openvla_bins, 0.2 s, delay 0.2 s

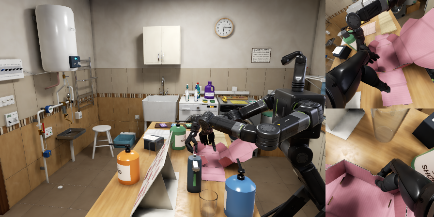R 218 297 1492, 39 90 -21, -89 42 17, 0, tips 16 37 124, 21 49 125, 5 49 124, -13 48 121, -28 49 109. L 290 221 1293, 26 95 19, 7 18 -98, 96, tips 15 10 124, 21 -106 124, 4 -105 125, -12 -101 122, -27 -98 105. Base. Camera 1537, -1 -97 -23

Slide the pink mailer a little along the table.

126 129 127 128 128 128 0 128 128 128 128 128 128 128 128 128 128 128 128 128 128 128 126 129 127 128 128 128 255 128 128 128 128 128 128 128 128 128 128 128 128 128 128 128 123 121 134
